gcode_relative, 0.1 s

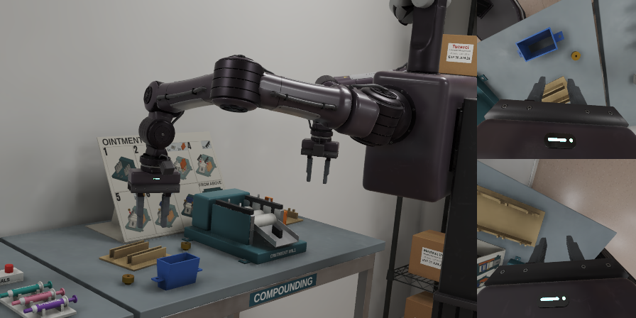R 459 -358 152, 0 0 -100, -95 -32 0, 40. L 523 360 132, 0 -1 -100, 61 79 0, 44. Base. Camera -428 1528 549, 52 -84 -17, -84 -54 8

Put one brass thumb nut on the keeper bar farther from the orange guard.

T2 G91 G1 X0.9 Y18.4 Z-14.3 A-0.1 B0.1 C9.6 S43.9
